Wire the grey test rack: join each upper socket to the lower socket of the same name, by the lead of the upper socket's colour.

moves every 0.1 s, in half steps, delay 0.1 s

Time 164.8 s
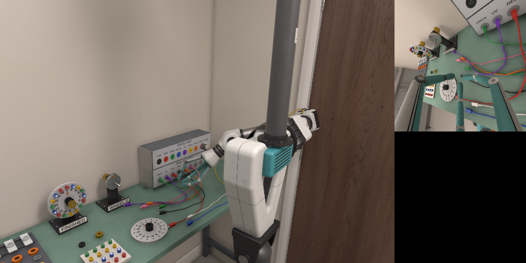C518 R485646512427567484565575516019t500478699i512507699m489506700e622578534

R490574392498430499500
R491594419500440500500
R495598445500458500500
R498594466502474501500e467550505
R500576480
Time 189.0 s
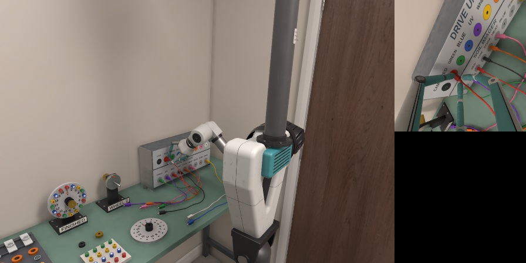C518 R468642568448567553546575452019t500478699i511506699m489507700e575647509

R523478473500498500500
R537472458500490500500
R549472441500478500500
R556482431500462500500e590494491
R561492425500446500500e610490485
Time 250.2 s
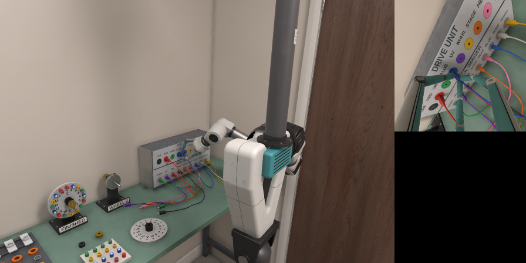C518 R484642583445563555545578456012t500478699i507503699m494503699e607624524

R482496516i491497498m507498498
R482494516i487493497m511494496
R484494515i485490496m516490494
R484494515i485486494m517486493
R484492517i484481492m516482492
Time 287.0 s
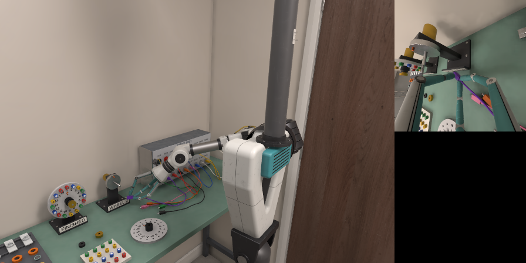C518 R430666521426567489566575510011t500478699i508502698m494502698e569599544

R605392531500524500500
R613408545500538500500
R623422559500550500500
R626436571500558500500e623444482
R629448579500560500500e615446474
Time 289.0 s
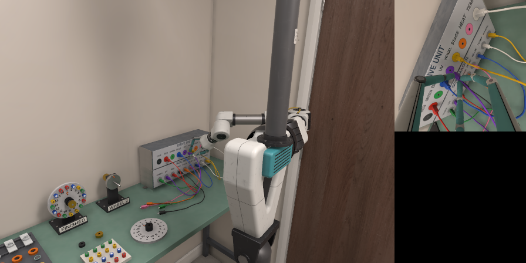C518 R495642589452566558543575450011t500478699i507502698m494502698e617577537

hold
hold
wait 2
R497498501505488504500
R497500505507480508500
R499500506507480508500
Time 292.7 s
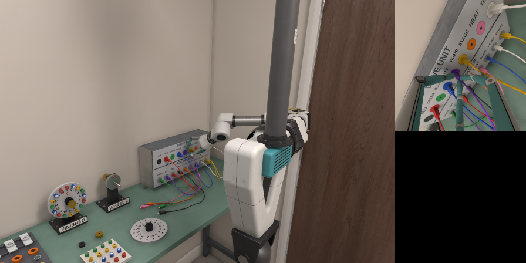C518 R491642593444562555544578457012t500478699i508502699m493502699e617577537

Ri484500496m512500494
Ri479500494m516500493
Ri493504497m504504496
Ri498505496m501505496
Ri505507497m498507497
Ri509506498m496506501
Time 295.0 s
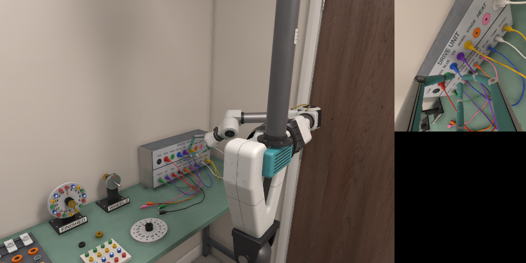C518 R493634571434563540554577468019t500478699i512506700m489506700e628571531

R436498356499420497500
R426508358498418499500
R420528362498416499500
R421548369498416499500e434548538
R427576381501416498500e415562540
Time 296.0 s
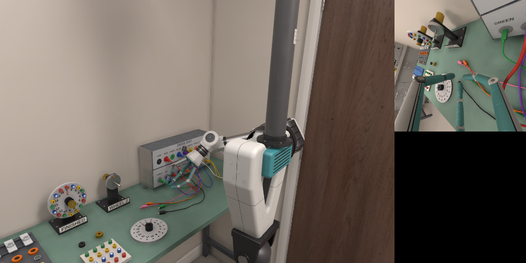C518 R470658525434567467560574529019t500478699i512506700m489506700e606588540

R494578484502486501500
R498558490
R500534496
hold
hold
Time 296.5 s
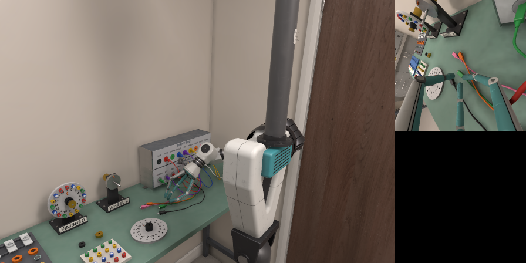C518 R469671522437567461557574535019t500478699i512506700m489506700e600597540

hold
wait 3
R491510491500498500500
R482522487500496500500
R476532485
R480532486
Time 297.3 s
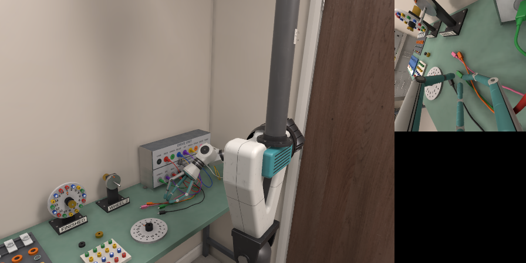C518 R468673522437567461557574535019t500478699i512506700m489506700e599599540

R483526488
R487518490
R491508491
hold
hold
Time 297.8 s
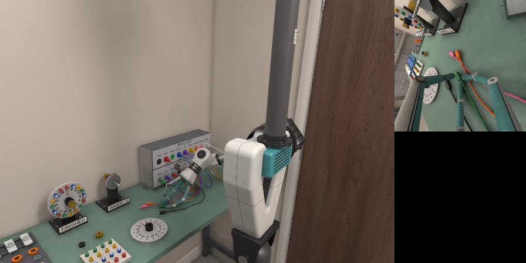C518 R465678520437567460556574536018t500478699i511504699m489506700e595602540

R498502495m500501500
hold
Rm500502500
Ri501503501
Ri492498499m509496498
Rm510496498
Ri492498499m510496499
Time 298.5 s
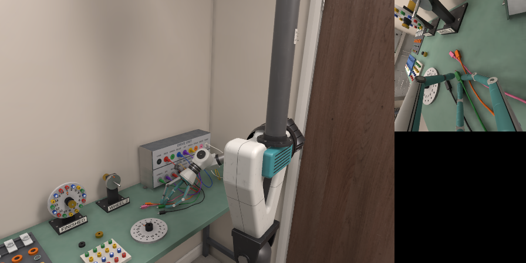C518 R465678520437567460557574536017t500478699i510503699m490506699e595602540

Ri490500498m510496498
Ri486501497m512496497
Ri484503496m514496495
Ri482503495m516496494
Ri481502494
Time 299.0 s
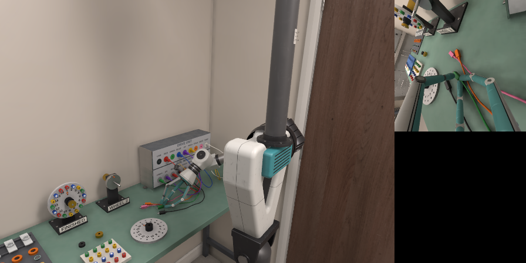C518 R464679520437567460557574536011t500478699i507501699m493503700e595603540

Rm516497494
hold
hold
R510488487i494502498m506498497
R523476478i491502497m510497495
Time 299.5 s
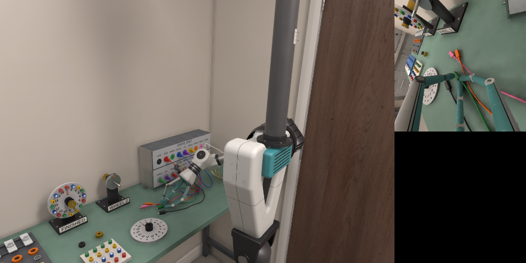C518 R464679520437567460557574536011t500478699i506501699m493503700e595603540

R544456467500502500500i488503495m513496493
R561438462500508500500i485503494m516495492
R579426466500520500500i482503493m520493491
R592420472500534500500i479502492m522493491
R603418488500546500500
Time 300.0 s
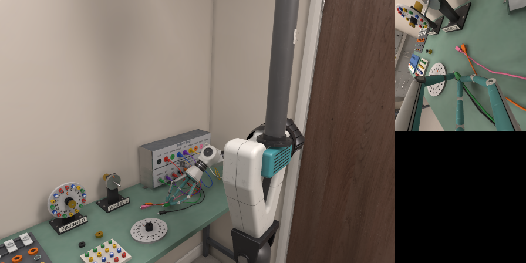C518 R473671515436567463558574533011t500478699i505504698m494502698e605595539

R607414501500556500500
R604412519500560500500i497497500m506499499
R596412535500564500500i495495500m509498499
R578410551498564499500i493493500m511498498
R558410566498566499500i490492498m513498497e569430441
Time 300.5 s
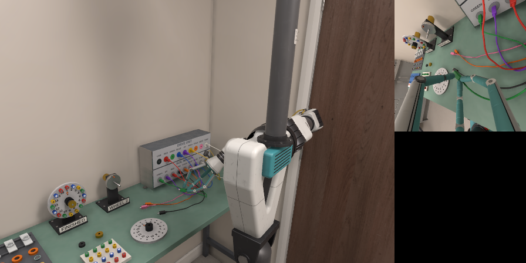C518 R494654519427567490567574511010t500478699i506503699m495502699e629573530

R532412579498566499500i486494495m514499495e545460459
R510416593498566499500i483499493m514499494
R488426602500568500500i496506498m501497498
R470440607500566500500i506509502m493497501
R470460581500550500500i510508504m492497502
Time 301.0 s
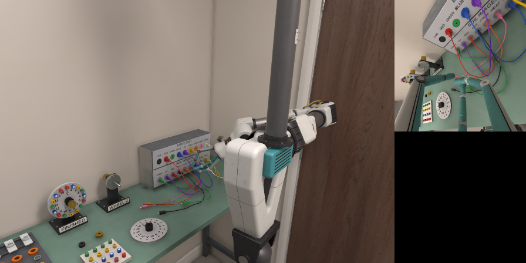C518 R501638537430568521565573480014t500478699i492493693m506505696e637565523

Ri509508504m493496501
hold
hold
hold
Ri500503501
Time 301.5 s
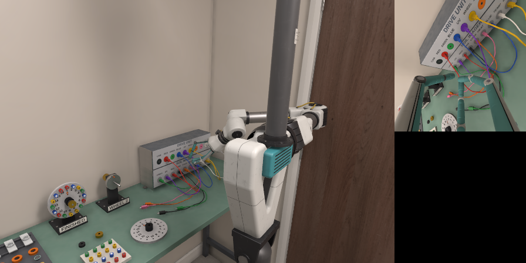C518 R497633549436568536559573466009t500478699i503499697m495505699e631569528

Ri506506502m494502501
Ri507507502
hold
hold
hold
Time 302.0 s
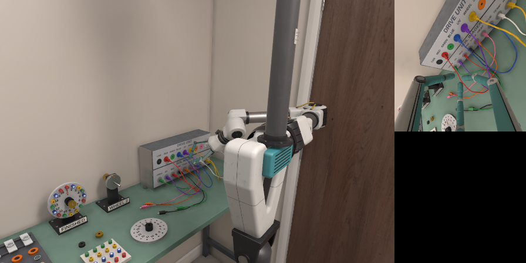C518 R497633549436568536559573466018t500478699i510506700m490506700e631569528

Ri501500500
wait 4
R500480496
R499462493500498500500
R498444479500490500500
R495444463500480500500
R491478439500464500500
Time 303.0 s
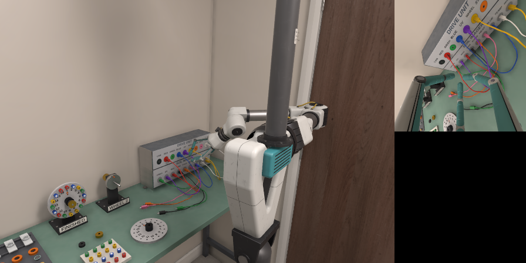C518 R497628547435568534560573468019t500478699i511507700m489506700e632567527

R486526421502450501500
R484576411501436503500
R483606413499428502500
R485620423499428502500
R485622436500432504500
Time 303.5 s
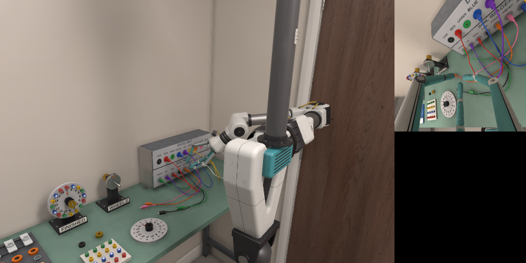C518 R494638530427568507568573493019t500478699i511507700m489506700e632569527

R488620450502438505500
R490618465503442503500
R491610472503452503500
R492598479501464503500
R495578482501478503500
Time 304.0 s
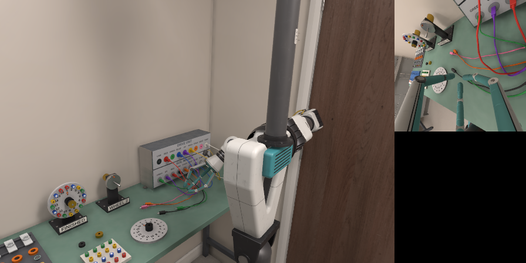C518 R492659521429567480565574518019t500478699i512507700m489506700e626577531

R499558488
R499538493
hold
hold
hold
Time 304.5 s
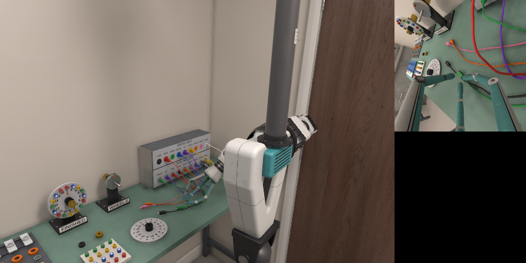C518 R492671519430567473562575524019t500478699i512507700m489506700e622583533

hold
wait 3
R496498494
R487498490
R475502486
R464506481
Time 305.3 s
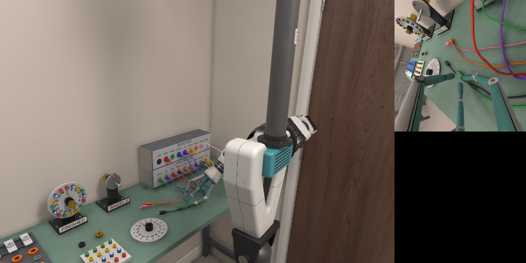C518 R491672518430567473562575524019t500478699i512507700m489506700e621584534

R458512481501500498500
R463516481
R472520485
R483520488e481512507
R492516494
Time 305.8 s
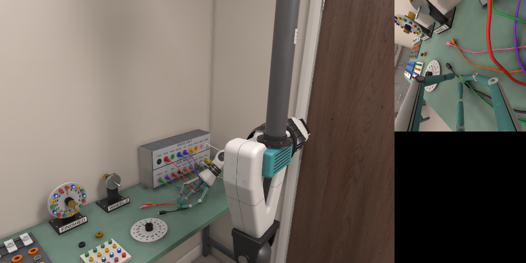C518 R484675516431567473562574524019t500478699i512507700m489506700e615588536

hold
R496502494i499501500m500501500
R493492497500506500500i497502499m500502499
R486486496500514500500m501502499
R479484497500524500500i496501499
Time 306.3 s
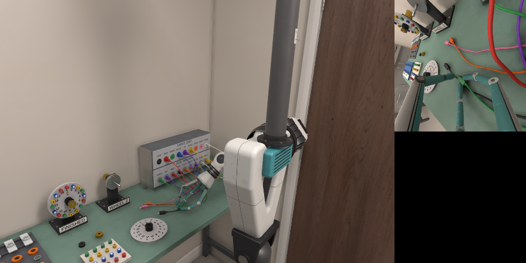C518 R483677515431567474563574524020t500478699i512507700m488507700e613589537

R472486498500530500500m503500499
R468490498500534500500i497498500m504498499
R466494498500534500500
R467500500500532500500
R473508501500528500500
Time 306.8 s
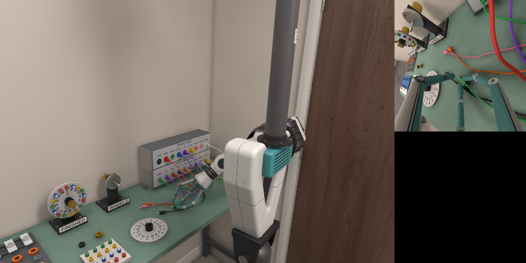C518 R478675517427567487566574512020t500478699i511507700m488507699e609587539

R480510504500520500500
R488506501500512500500
R493502501
hold
R499498497501502498500
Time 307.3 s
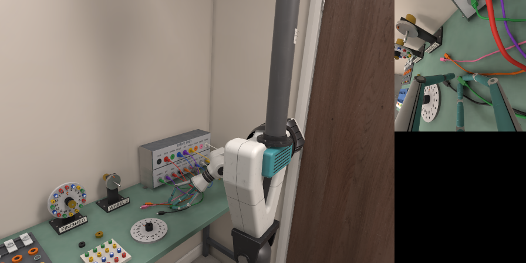C518 R474677518426567496567574503020t500478699i511507700m488507699e606590540

R500498496
hold
hold
hold
Ri506504500m493504500
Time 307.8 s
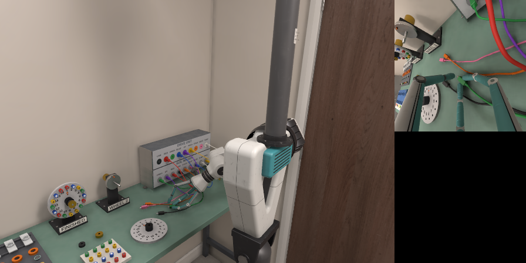C518 R474677518426567497567574502020t500478699i511507700m488507699e606590540

Ri510506500m490506500
Ri513507500m487507500
Ri504502500m497502500
Ri497498500m503498500
Ri491496500m508496500
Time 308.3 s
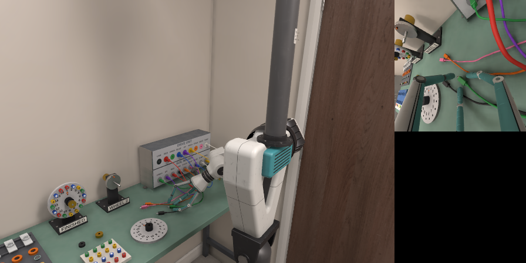C518 R474677518426567497567574502036t500478699i522512700m477513699e606590540

Ri494497500m505497500
Ri499499499m502499500
Ri502501500
Rm499501500
hold
